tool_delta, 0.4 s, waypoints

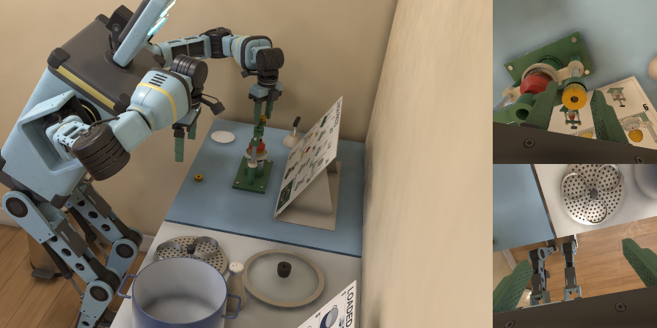R -83 803 1354, 0 100 0, -18 0 -98, 110. L 143 937 1810, -1 100 0, 72 1 69, 41. Base. Camera 1132, 5 53 85, 100 -9 0

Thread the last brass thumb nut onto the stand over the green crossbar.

R500500500 L506466465500500475500 B500500500
